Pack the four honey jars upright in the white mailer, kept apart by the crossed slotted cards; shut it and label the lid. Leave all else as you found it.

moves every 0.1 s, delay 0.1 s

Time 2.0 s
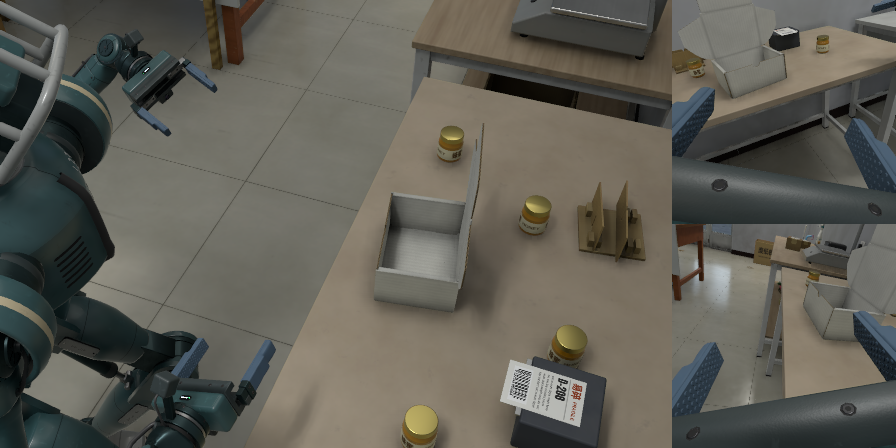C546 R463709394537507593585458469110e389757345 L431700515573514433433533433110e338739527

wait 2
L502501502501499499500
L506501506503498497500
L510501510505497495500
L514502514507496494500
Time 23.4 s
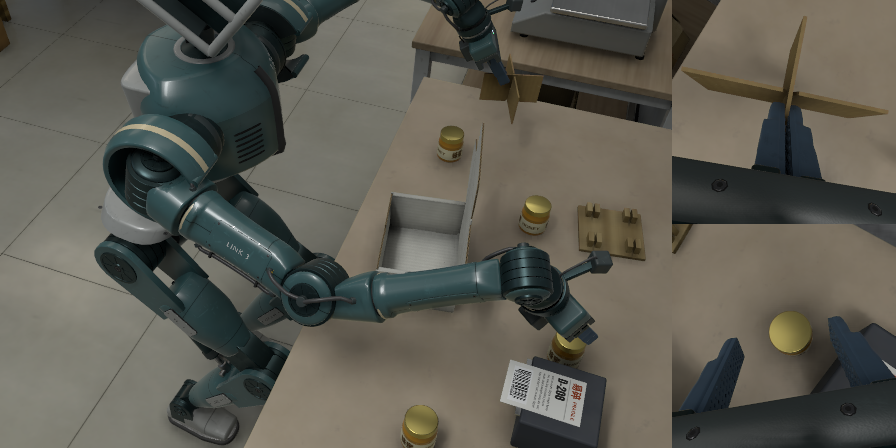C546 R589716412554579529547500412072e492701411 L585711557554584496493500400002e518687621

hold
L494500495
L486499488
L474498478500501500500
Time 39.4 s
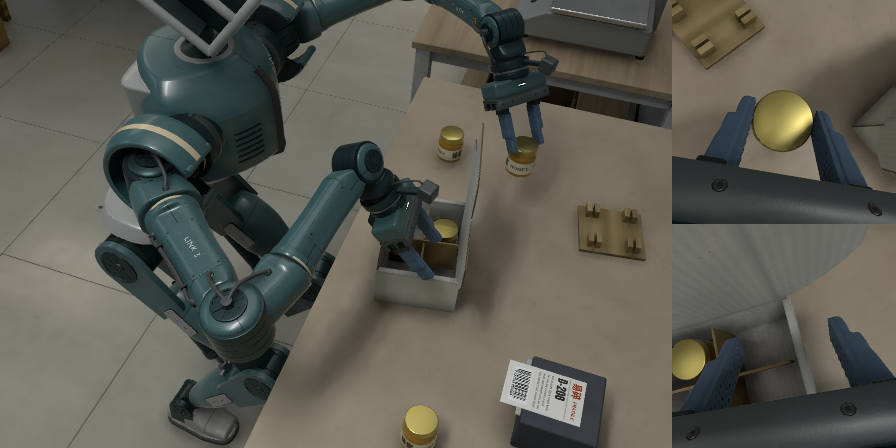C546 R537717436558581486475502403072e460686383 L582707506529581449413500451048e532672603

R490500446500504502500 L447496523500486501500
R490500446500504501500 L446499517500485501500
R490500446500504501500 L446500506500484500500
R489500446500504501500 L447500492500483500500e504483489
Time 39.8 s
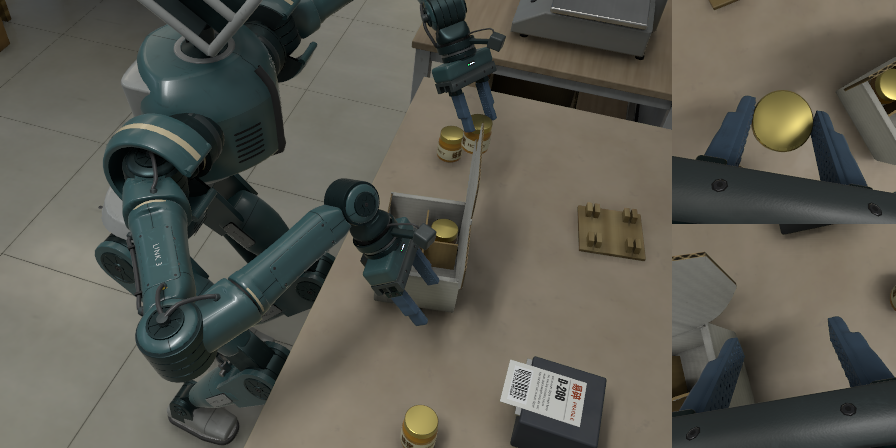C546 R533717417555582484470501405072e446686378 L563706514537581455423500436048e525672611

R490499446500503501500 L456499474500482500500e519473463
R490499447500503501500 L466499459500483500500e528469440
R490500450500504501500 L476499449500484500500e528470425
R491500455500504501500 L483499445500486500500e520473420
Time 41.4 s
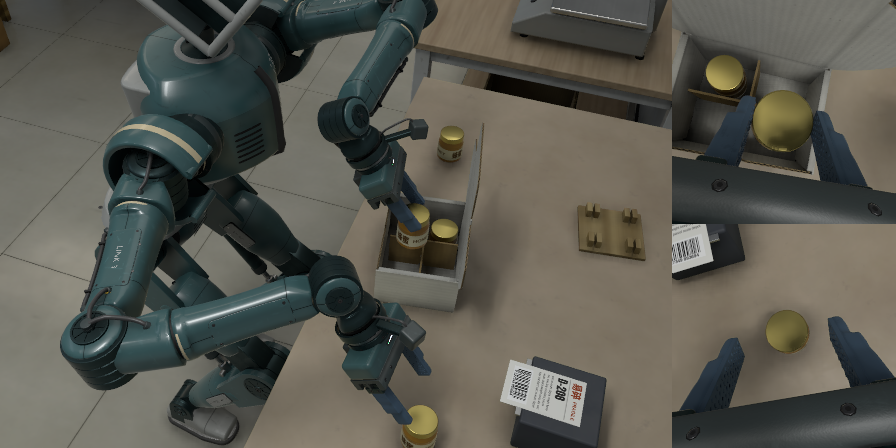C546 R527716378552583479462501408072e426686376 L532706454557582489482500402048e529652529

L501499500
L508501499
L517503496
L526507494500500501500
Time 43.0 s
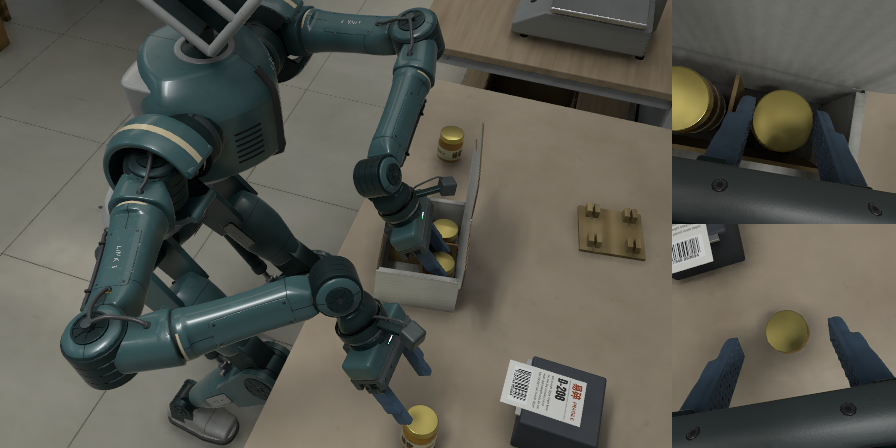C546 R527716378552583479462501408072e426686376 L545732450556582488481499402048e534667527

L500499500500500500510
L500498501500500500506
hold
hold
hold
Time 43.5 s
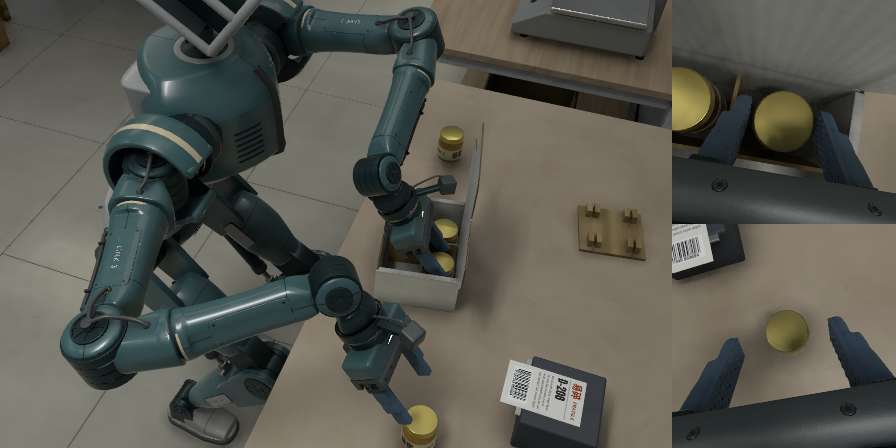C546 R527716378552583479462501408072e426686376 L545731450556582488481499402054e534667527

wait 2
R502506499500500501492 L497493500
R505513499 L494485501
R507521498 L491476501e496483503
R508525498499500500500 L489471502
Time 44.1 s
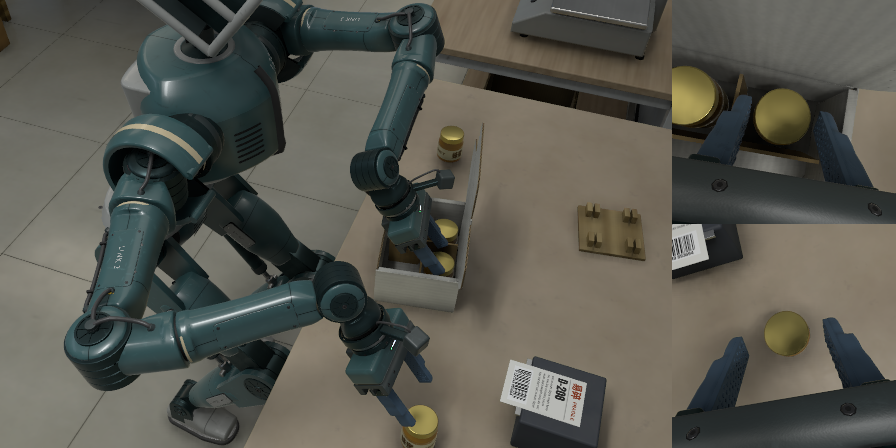C546 R528720378551583479462500408064e427687376 L544727451556582488481499402054e534666527

R507524498 L489473501
R505521499 L492481501
R504517498 L496490501
R503514499
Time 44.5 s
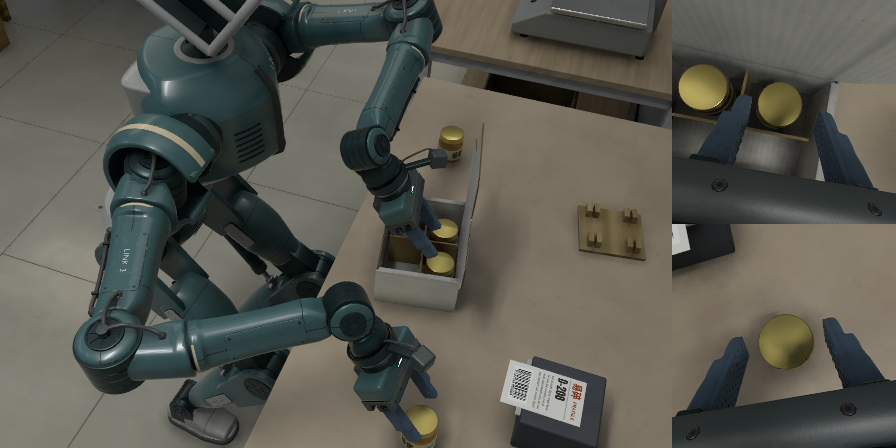C546 R531730377551583479462500408064e429689376 L540717451556582488481499402054e532659528

R502508500
R500503500
hold
R499500500500500500460
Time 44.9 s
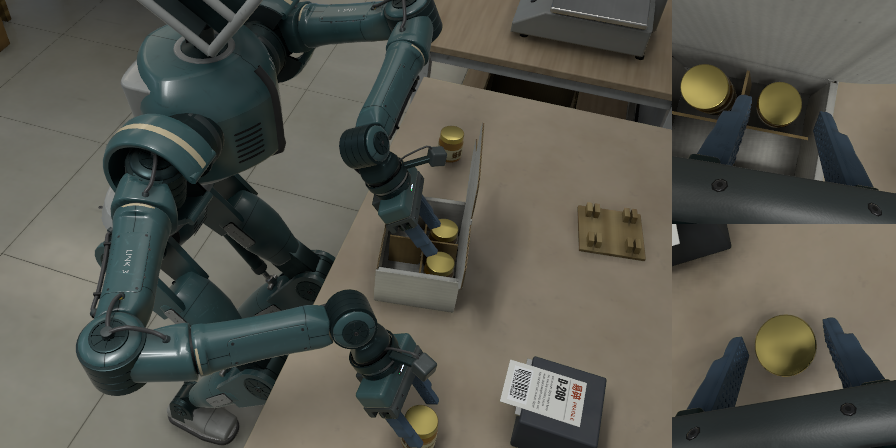C546 R531732377551583478462500408064e429690376 L540717451556582488481499402054e532659528

R500500500500500500460
R500500500500500500460
R500500500500500500460
R500500500500500500490
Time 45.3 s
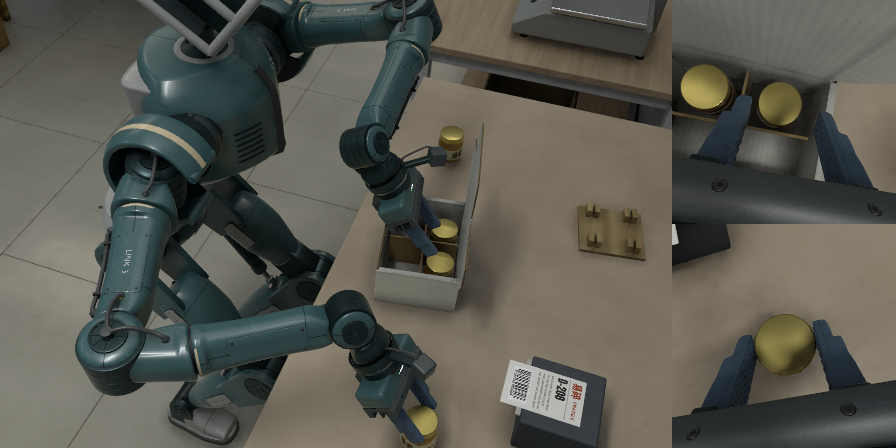C546 R531732377551583478462500408048e429690376 L540717451556582488481499402054e532659528

R500500500500500500490
R500500500500500500490
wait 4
R500492500 L502500509500502501518
R500483501 L503500519500503501500
R501470504500499500500 L506499534500505500500
R501462509500498499500 L507499545500507500500
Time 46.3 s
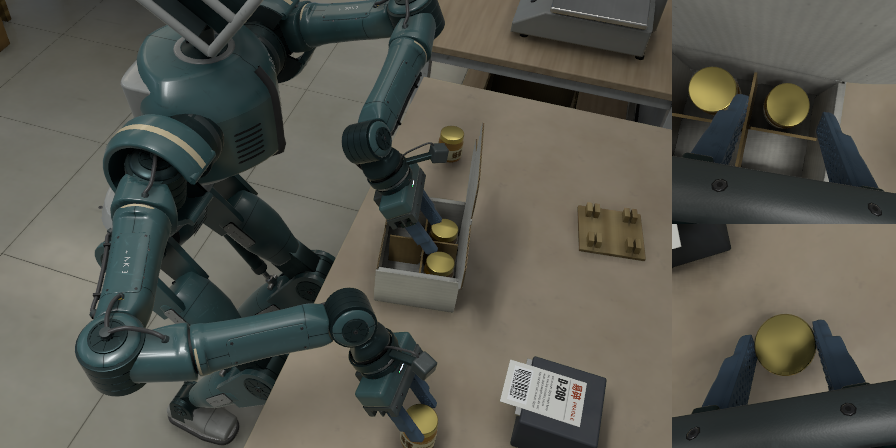C546 R531730377551583479462500408048e429689376 L540717455555583487479499402063e533658532

R502461520500496499500 L508500553500508500500
R503466533500493500500 L508500556501508501500
R504473543500490500500e512490500 L509500556501508501500e505499566
R504478548500489500500 L509500556501508501500
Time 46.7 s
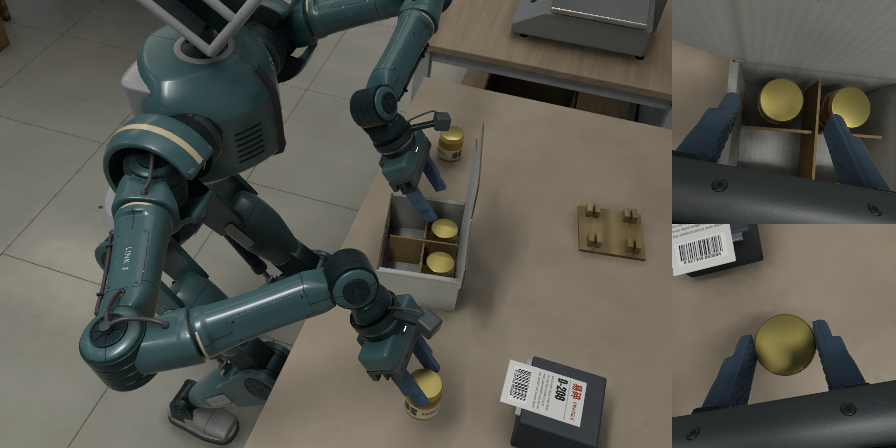C546 R532714387552584483469500405048e434685376 L544717478552583481467499406072e539658562

R503482547500489500500 L508499557501508500500
R503484543500490500500 L509500557501508500500
R503488532500493499500 L511500556501509501500
R502491521500496499500 L515500553501509501500e474517570
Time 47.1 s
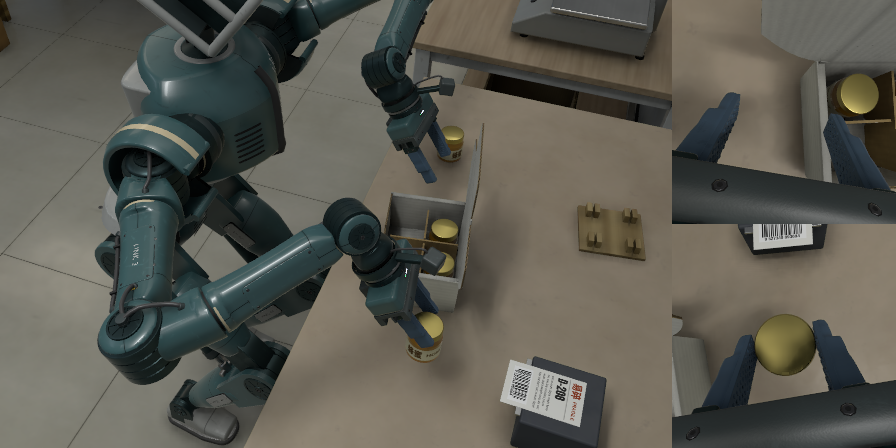C546 R533707406554584491484500401048e440683377 L547717502550583475456499410072e534663592

R500496510500498500500 L525500544501509501500e473518558
R500498504500499500500 L533500533501508501500e478518541
L532500520501506500500e487512522
L524500509500504500500e494505509
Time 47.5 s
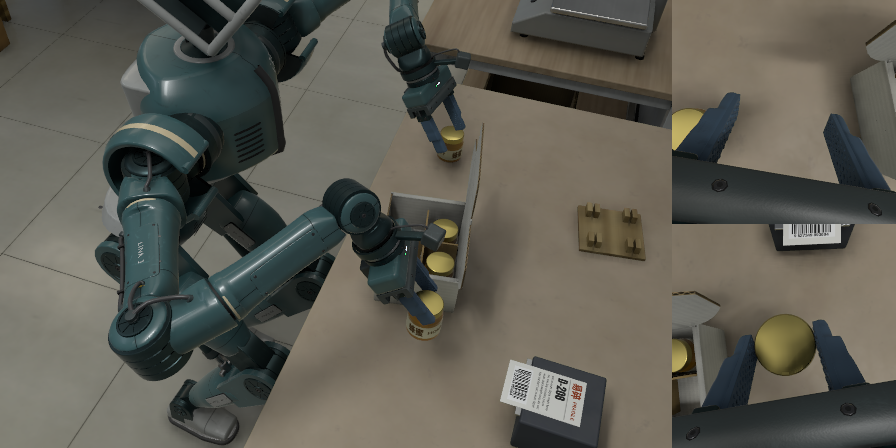C546 R533706410555583492486500401048e442683377 L558717518545584469445499417072e525669610

L513500502500502500500
hold
hold
hold
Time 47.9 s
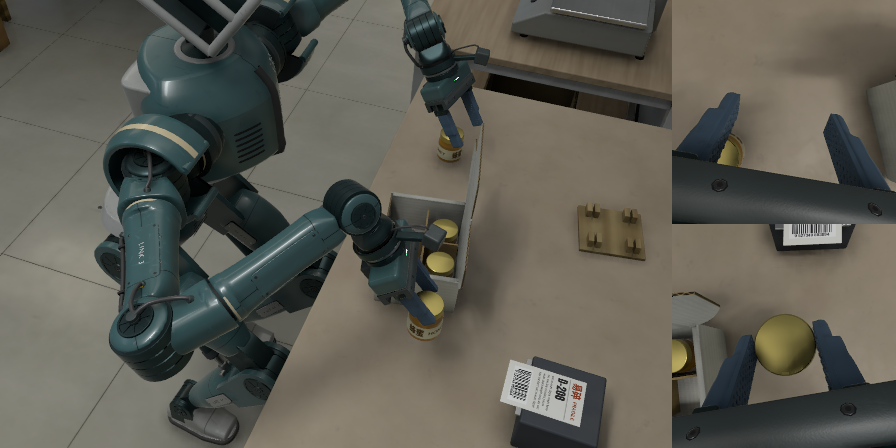C546 R533706409555583492486500401048e442683377 L563717520544584468443499418072e525670611

hold
hold
B497504499
B492512497
R499498501 B487520494
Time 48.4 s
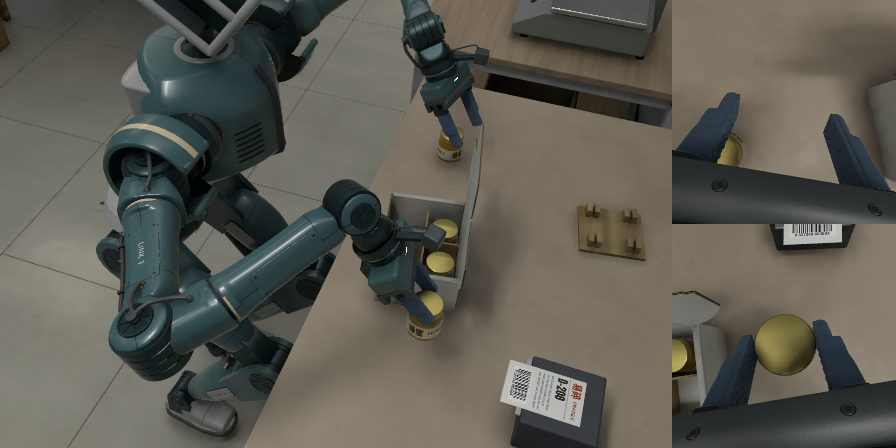C546 R532706411555583492486500401048e441683380 L562717521544584469442500418072e525669613

B482527492
B479531492
B478533492
B479531492
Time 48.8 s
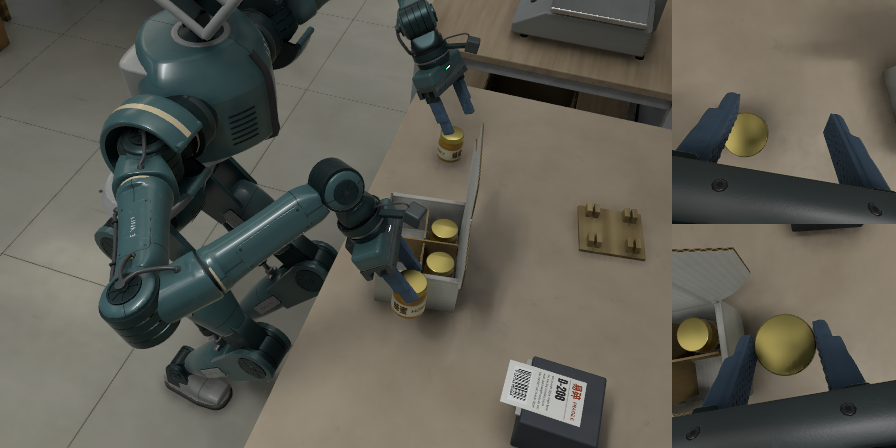C546 R526706423555583491484500401048e434683394 L558717533543584467441499420072e523669625

B482527492
B486521494
L500500500 B492513496
hold
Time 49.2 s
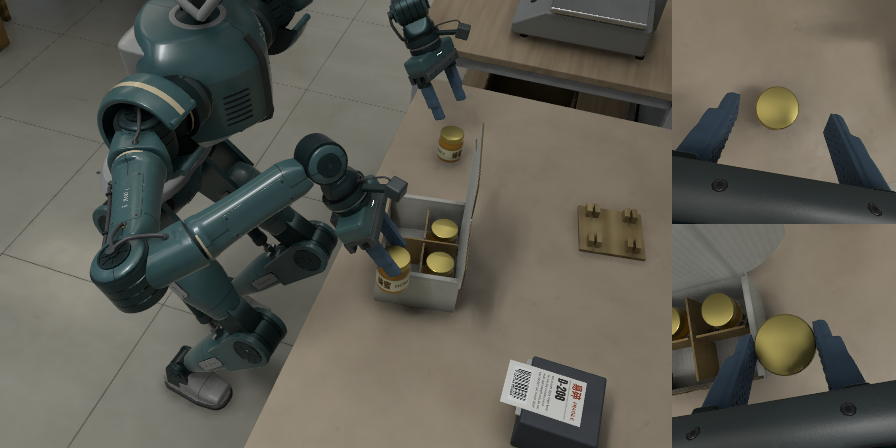C546 R522706433554583489482499402048e429683405 L556717542543584466439499421072e523670634

hold
hold
hold
hold
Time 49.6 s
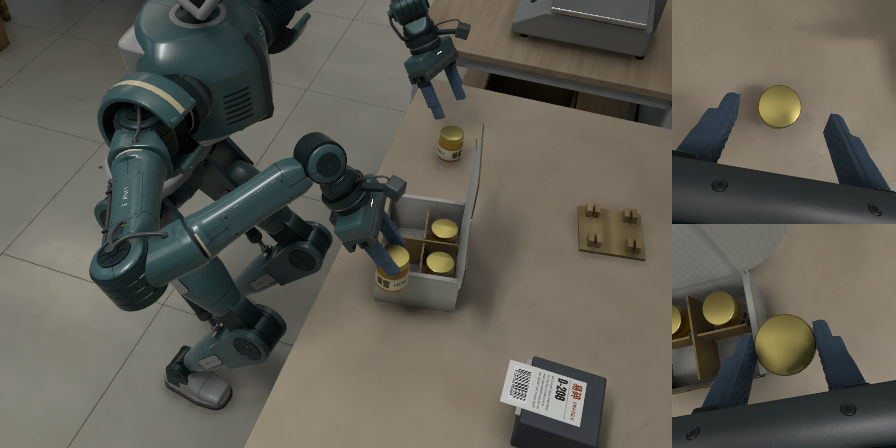C546 R522706432554583490482500402048e429683404 L556717541543584467439499421072e523670634

hold
R502499506
R504499513
R508499524
R512498531
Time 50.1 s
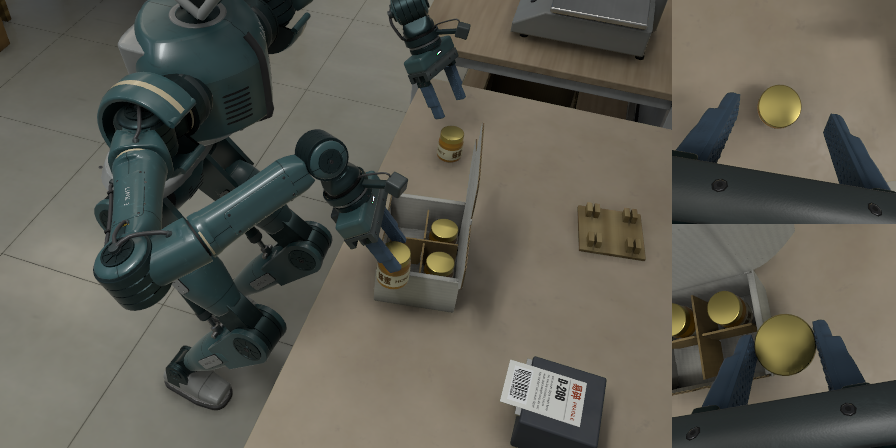C546 R523706435554583490482500402048e431683405 L556717541543584467439499421072e523670634

R514498535
R513498534
R510499527
R506499518
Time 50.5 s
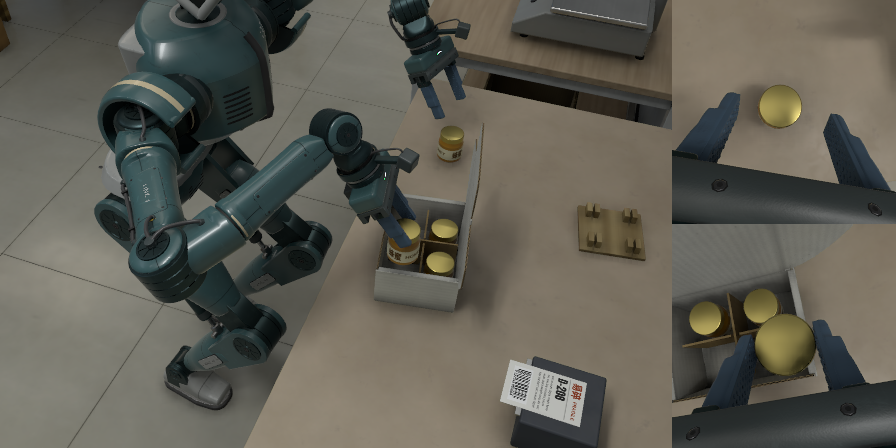C546 R528706450554583490482500402048e446681408 L556717541543584467439499421072e523670634

R503499509
hold
hold
hold
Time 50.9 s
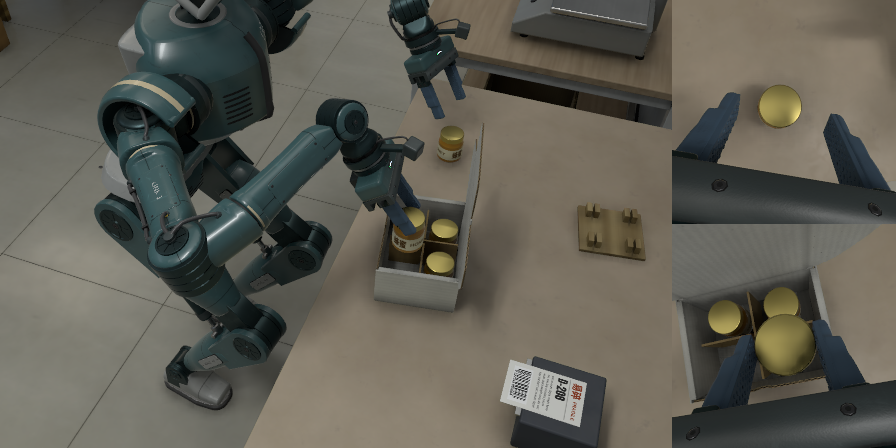C546 R530706453554583490482500402048e448681409 L556717541543584467439499421072e523670634

R498506502
R497515504
R497524504
R498530502e494510497
R498534501500499500500
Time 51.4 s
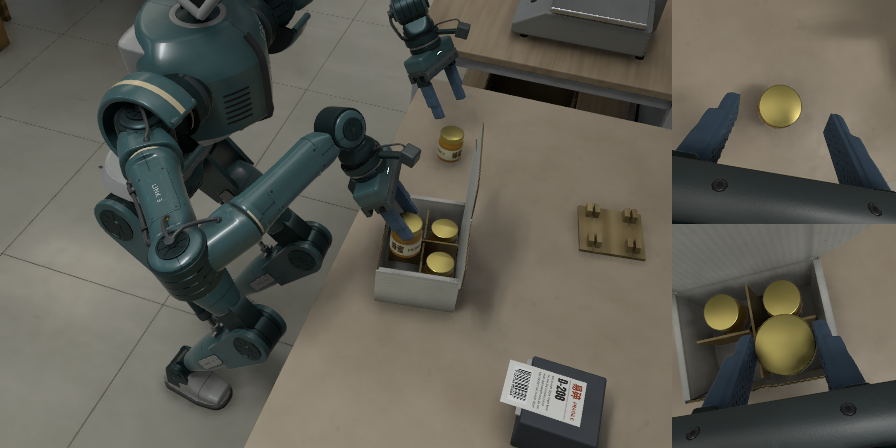C546 R529713454554583490482500402048e446685409 L556717541543584467439499421072e523670634

R499535500
R499531501
R500525501
R500518500
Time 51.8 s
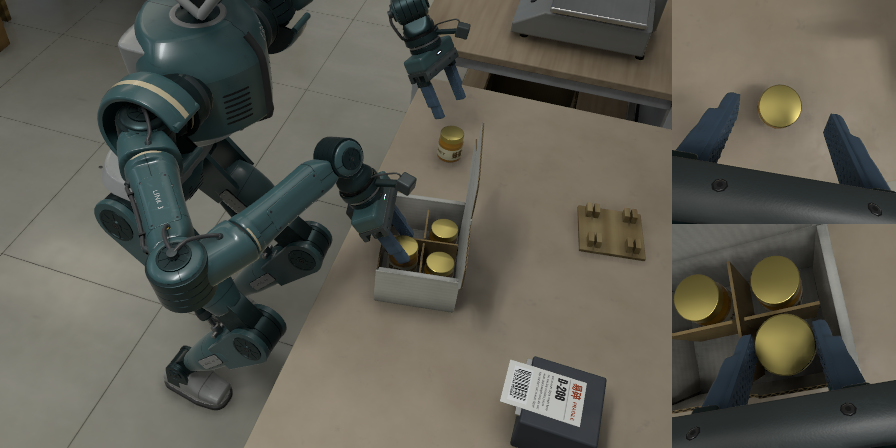C546 R528726454554583490483500402048e445689408 L556717541543584467439499421072e523670634

R499514500
R499507500
hold
hold
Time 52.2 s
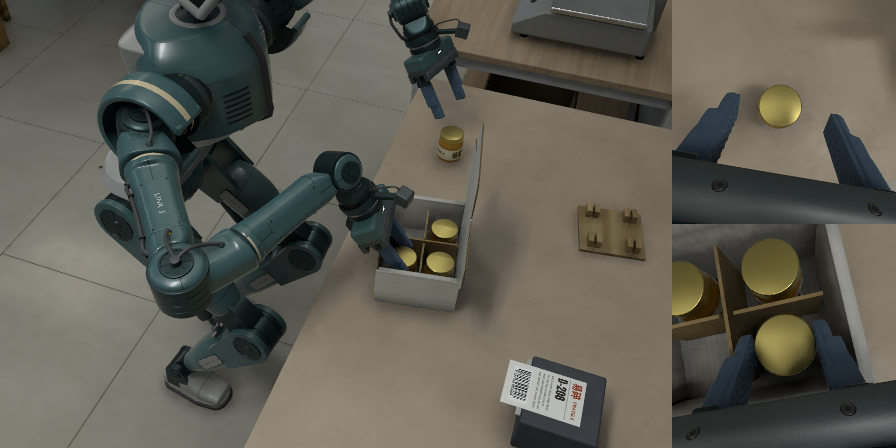C546 R529732455555583490482500402048e444692408 L556717541543584466439499421072e523670634

R500501500500500500510
R500500500500500500506
R501499500
hold
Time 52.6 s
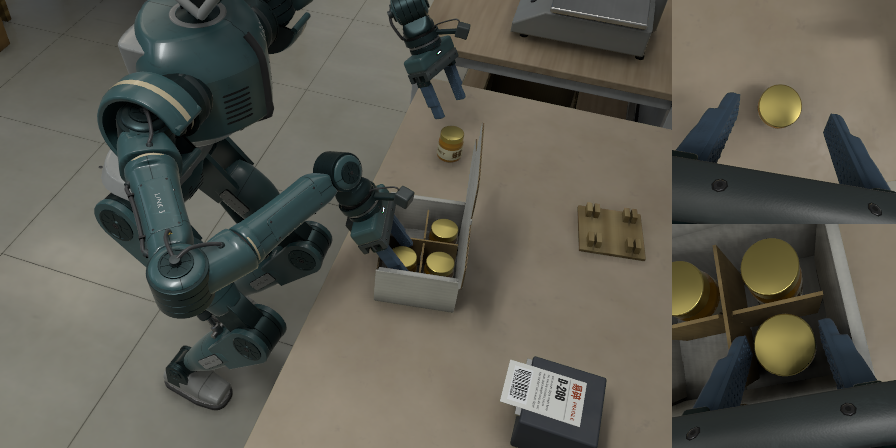C546 R529732455555583490483500402054e445692408 L556717541543584467439499421072e523670634

hold
hold
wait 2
R497493500 L501506499500500500492
R494484501 L503513497
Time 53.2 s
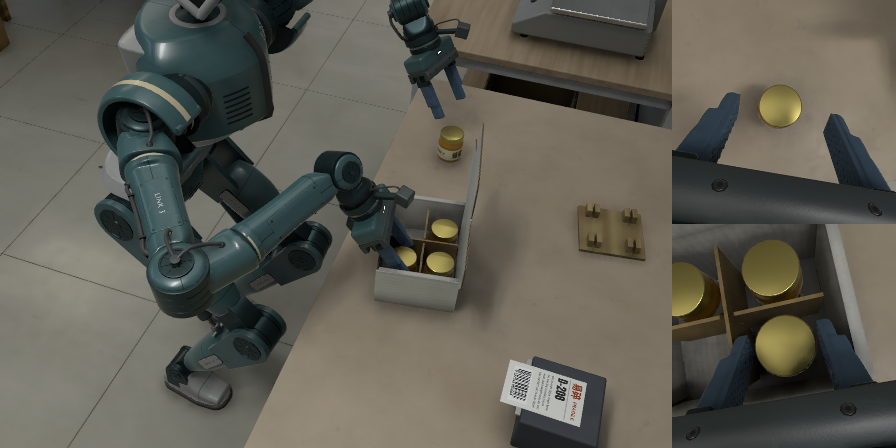C546 R528731455555583490483500402054e445692408 L556717541543584466439499421072e523670634

R490474502500501499500 L505521495
R488470503 L507525494
R489473502 L506524495
R492481501e498489499 L504520497500500499500
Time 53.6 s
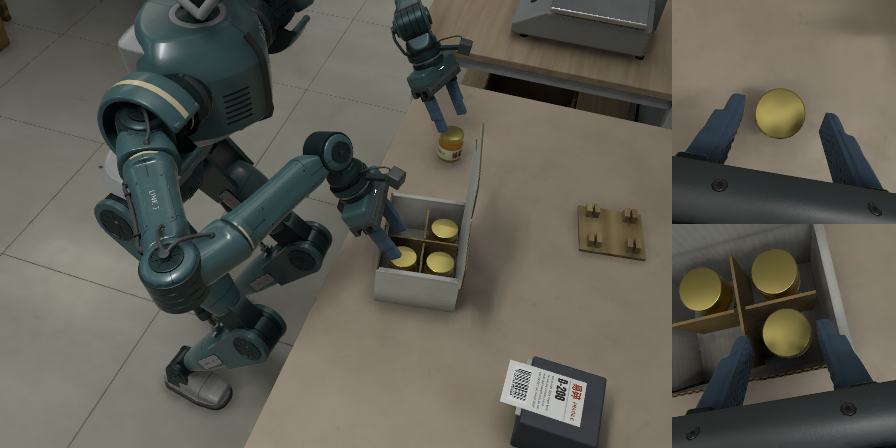C546 R524721455556582490482500402054e443689408 L559726539543584467439499421064e525672632

R496490501e498492499 L503517498
L502514498
R500500500 L502508499
hold
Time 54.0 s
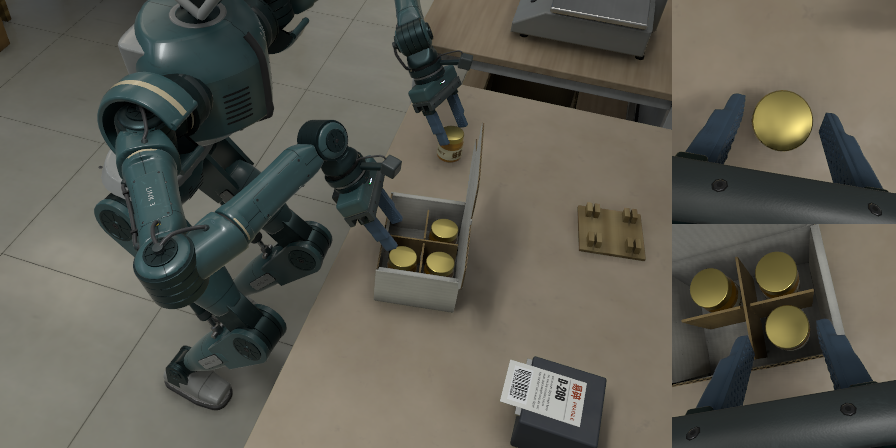C546 R523717456555583490482500402054e442685407 L560732538543584467439500421064e527675630

hold
L500500500500500500460
L500500500500500500460
L500500500500500500460
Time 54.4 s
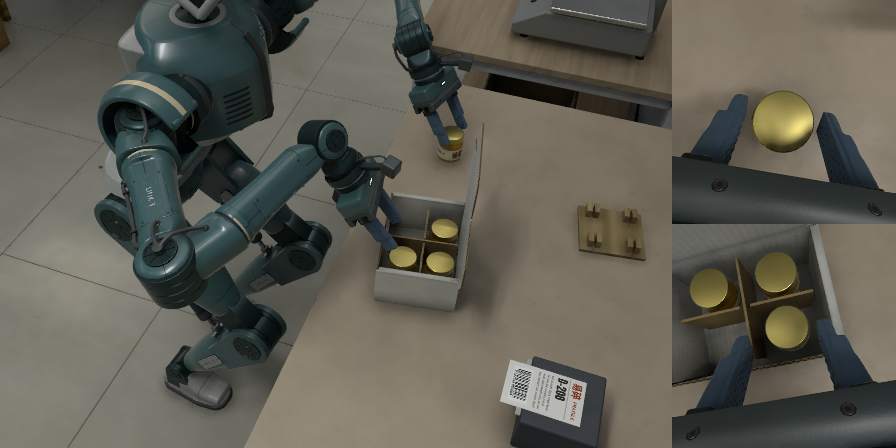C546 R523717455555583490482500402054e442685407 L560732538543584466439500421055e527675630

L500500500500500500460
L500500500500500500490
L500500500500500500490
L500500500500500500490
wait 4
R495497493 L500491500
R490494484500500499500 L500481500
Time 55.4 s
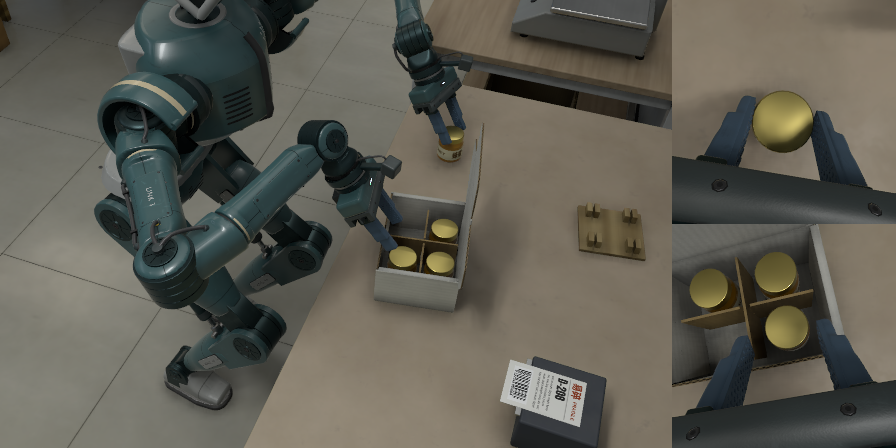C546 R523717455555583490482500402054e442685407 L560732538543584467439500421048e527675630

R482489472500500498500 L498467496500499500500e499485496
R477487462500501498500 L496459491500498500500e501479491
R473484456499501497500 L491458479500496500500e506473478
R471483454499501497500 L486463468500493500500e512473464
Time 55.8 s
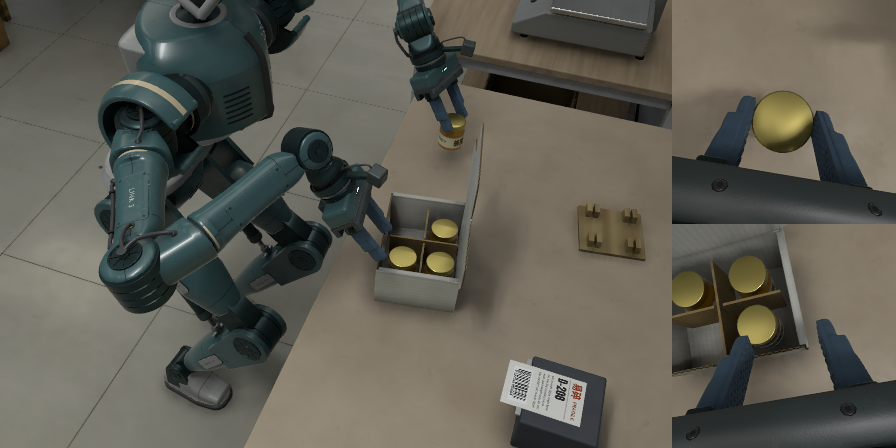C546 R515712443557581489481500402054e423684404 L559719536544584468441500419048e527667626

R470482453499501497500 L482468459500491499500e514472452
R471483452500501497500 L480472455500490499500e511471445
R472484454500501497500 L480477453500490500500
R474485459 L479481452499489500500
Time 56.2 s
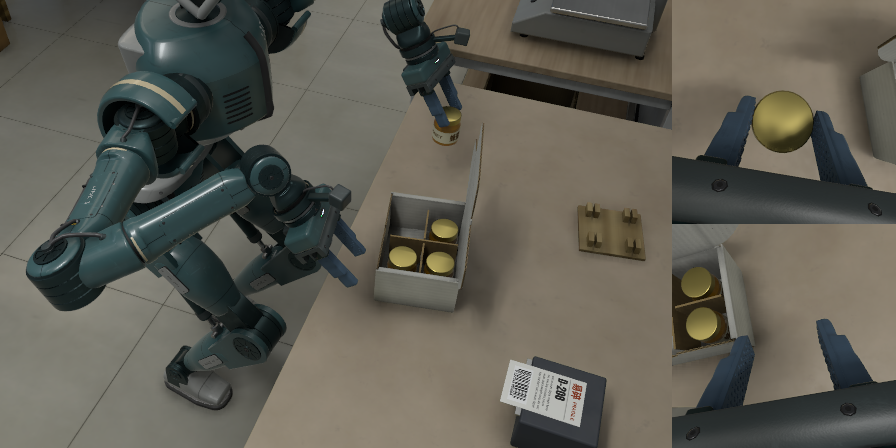C546 R505706425561579488480500402054e405684405 L553708521547584473450501413048e532658611

R480488469499500498500 L478487451499489499500
R487492479 L478492450499489499500
R494496489 L478499450500490500500e490489435
R498499496 L478504450500490500500
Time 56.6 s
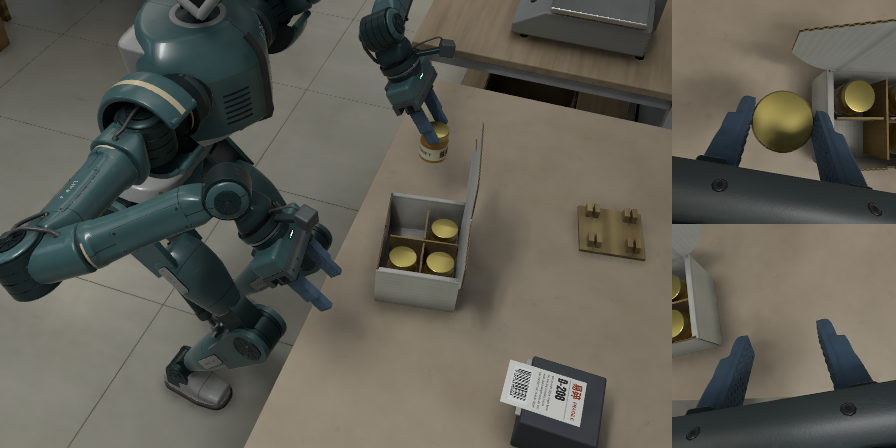C546 R497701412563577487480500402054e392684409 L544702501551584481465500406048e532651584

R500500500500501500500 L478507452499490500500
L479508457499491500500
L485506467500494500500
R500500500 L490504478500496499500
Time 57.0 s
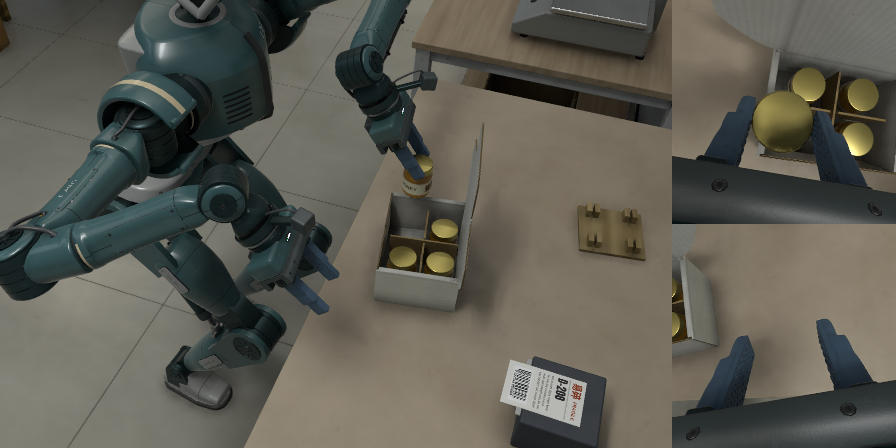C546 R496701411563577486479500402054e392684409 L535705481553584488479500402048e526650559

L495502489
hold
hold
hold
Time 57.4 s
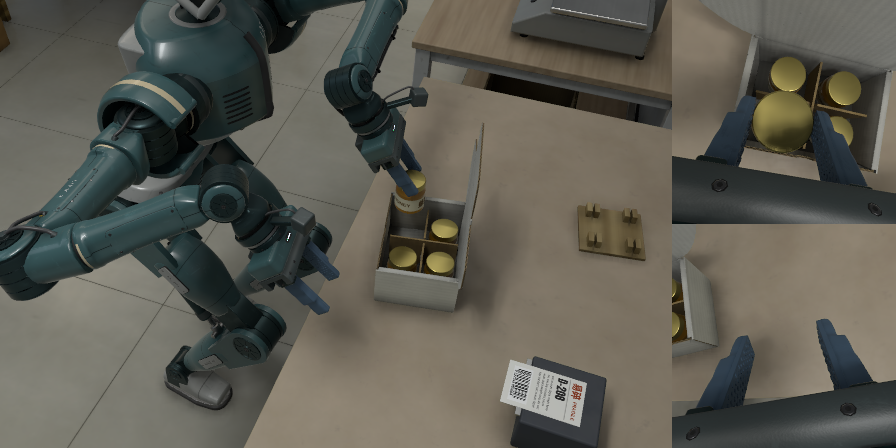C546 R496701411563577486479500402054e392684409 L532706475554584490482500402048e523651552

L501507499
L501516497500501501500
L501525497
L500529498
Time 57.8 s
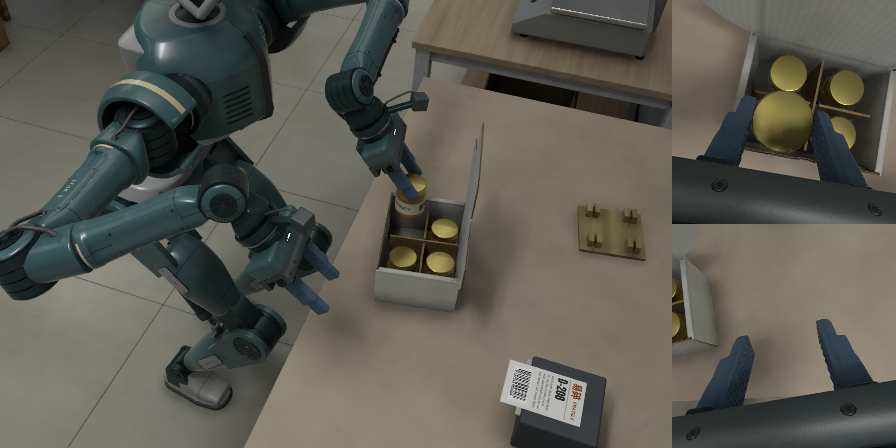C546 R496701411563577486479500402054e392684409 L533711474553584490481500402048e524654551

L500533499
L499534500
L499531500
L499525500
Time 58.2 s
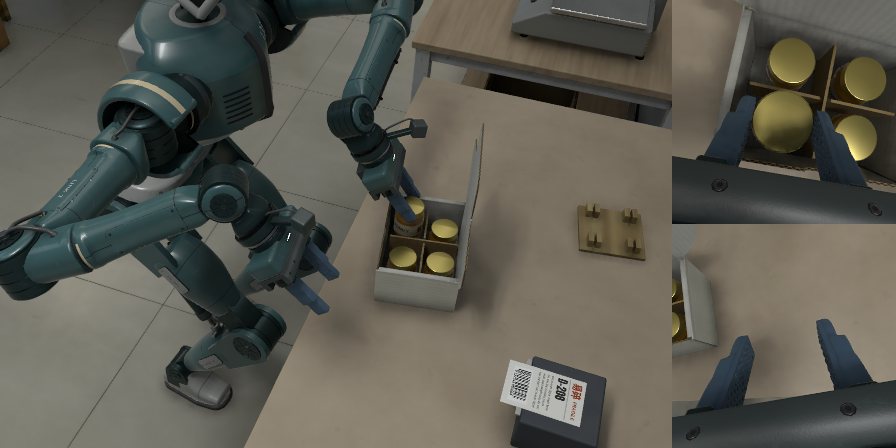C546 R496701411563577486479500402054e392684409 L533723474553584490481500402048e525659549

L500519500
L500513501
L499507501
L499502500
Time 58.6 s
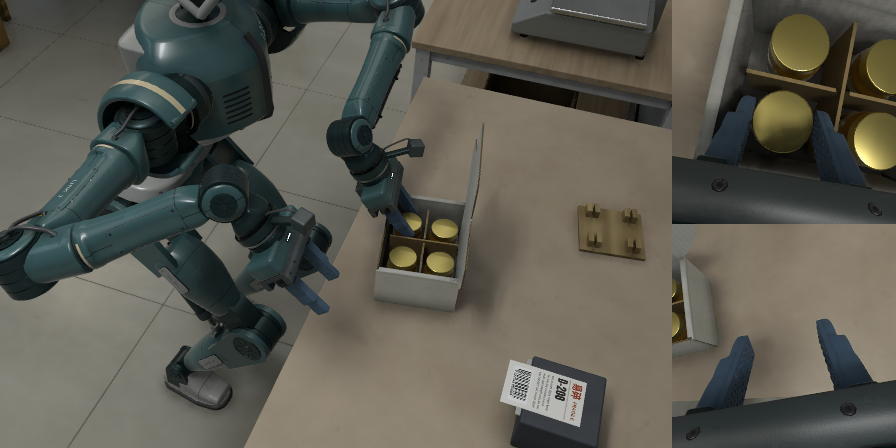C546 R496701411563577486479500402054e392684409 L533732474553584490481500402048e526664548

L500502500500500500500
hold
hold
L500501500500500500510
R500500500 L500500501500500500506
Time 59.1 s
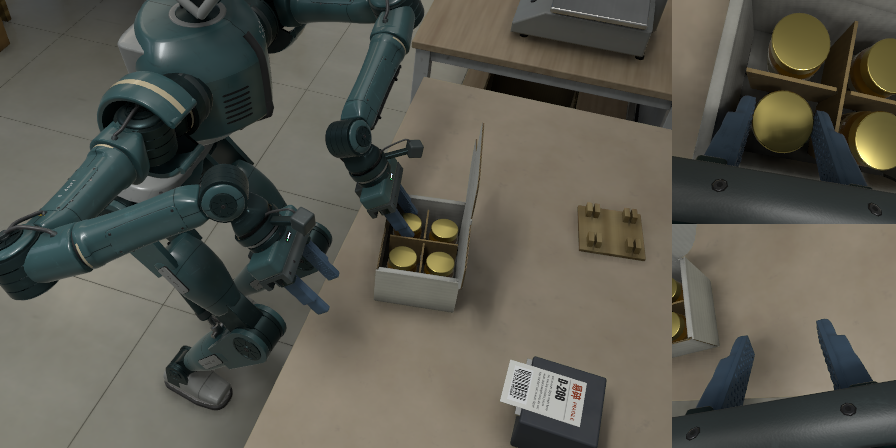C546 R496701411563577486479500402054e392684409 L533732474553584490481500402048e526664548

hold
hold
hold
hold
hold
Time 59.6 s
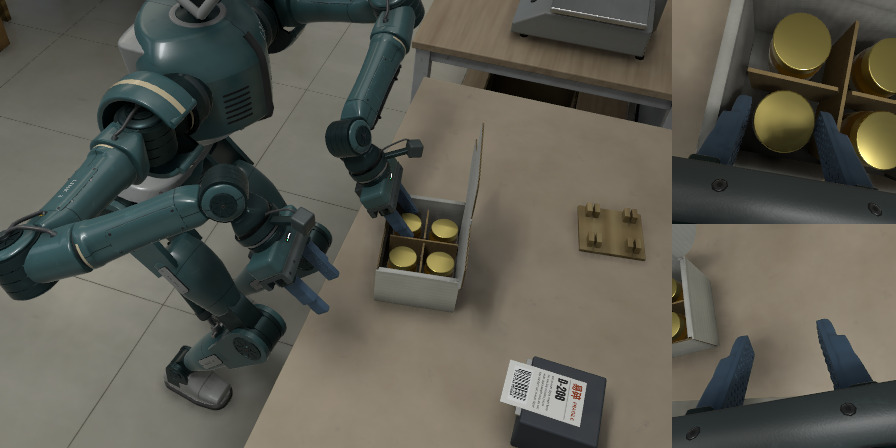C546 R496701411563577486479500402054e392684409 L533732474554584490481500402054e526664548

hold
R505497501500497500480 L497491500
R511493502500493501500 L494481501
R518487503500489501500 L490469503500501500500e495480506
R524483504500485501500 L489462506500503500500
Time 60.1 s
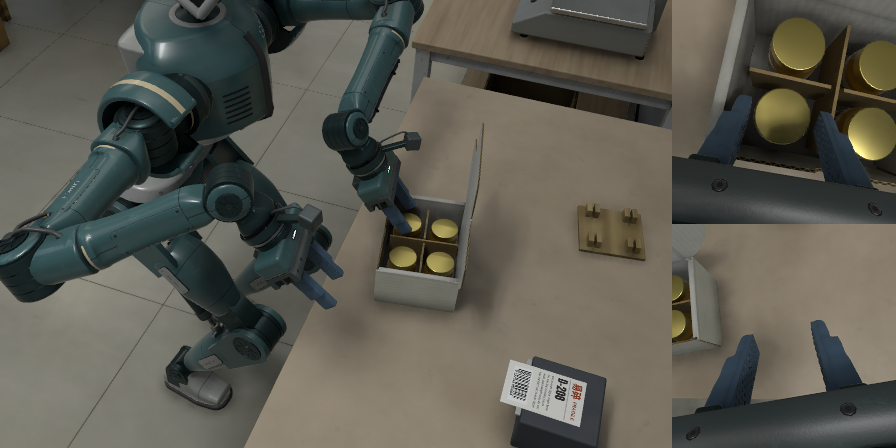C546 R499699411563577490485500401040e394684408 L531727474554584490481500402054e525662548

R528480505499482502500 L492457512500508500500
R530481505499481502500 L499459519500514500480
R531484505499481502500 L504462523500518500500
R531488505500482502500 L506466524500519500500
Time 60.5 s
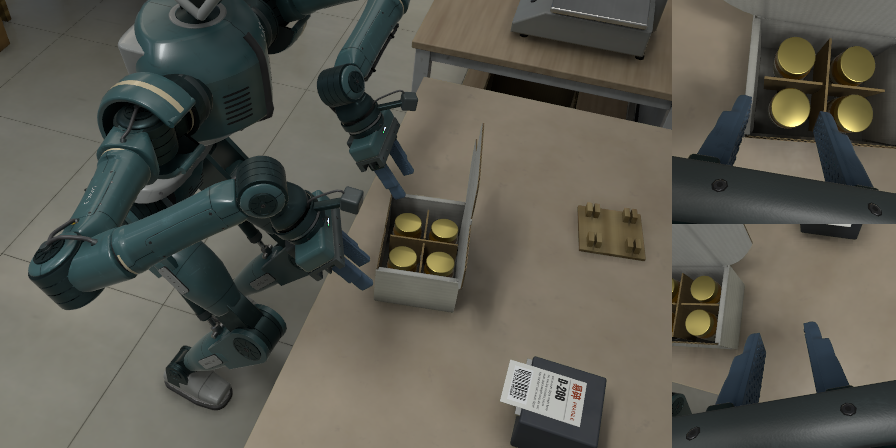C546 R511691413561579506511499401034e409683405 L529710480552584482467500406049e526652557

R531494505500482502500e538494499 L510471523500519499500
R531499505499481502500e537495501 L515475523499519499500
R531504505499481501500e538496503 L520480522499519500500
R532508505500482501500e539497505 L524486521500519500500
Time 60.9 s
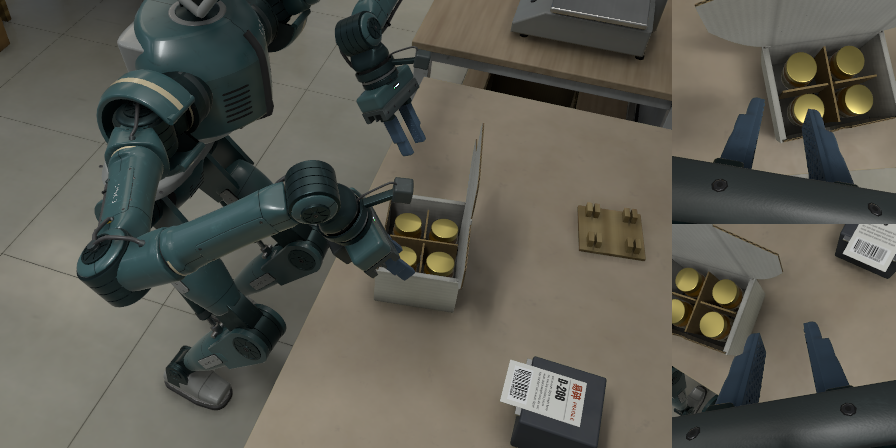C546 R525689416554581523541499409034e430680405 L535697491544583465440499420034e531649582

R531510504499483502500e540500508 L529492519500519499500
R529511504499484502500e538498509 L533496519500519499500
R522510503499487501500e529498508 L535499519500518500500
R515506501500491500500e519500507 L532499516500517499500
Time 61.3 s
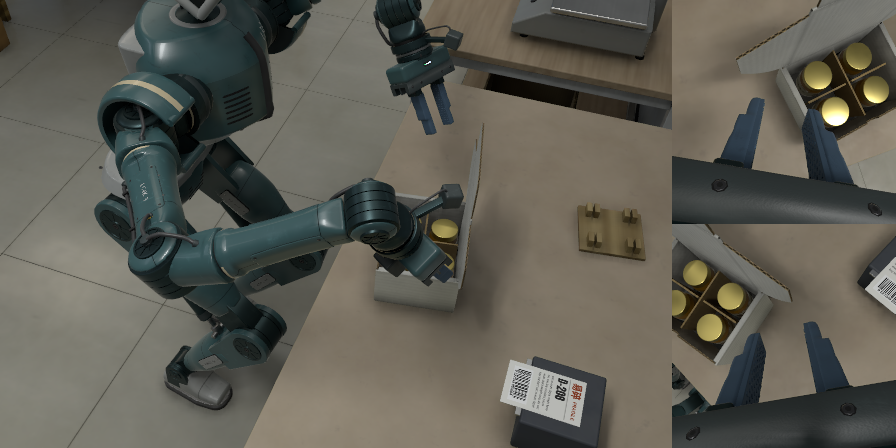C546 R536693417546582534559500419034e442680407 L546694498535582456423499437034e534655595

R506505500e509501503 L524501513500513499500
Re502500501 L517499508500509500500
L509498504500505500500
hold
